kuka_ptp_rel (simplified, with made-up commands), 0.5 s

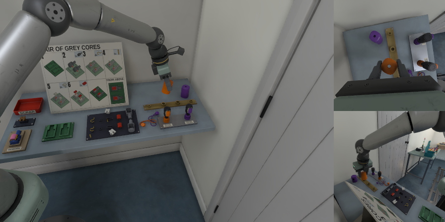R joints 19 53 -23 69 9 48 39, 610 -405 103, 8 -29 -95, -97 -24 -1, 41. Torso joints 353. Base. Camera -150 -444 617, 75 4 -66, 10 -99 5

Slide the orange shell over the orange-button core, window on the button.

PTP_REL {A1 -6.94, A2 -2.06, A3 -12.36, A4 7.07, A5 -0.31, A6 5.78, A7 24.94}
GRIP(1.3)
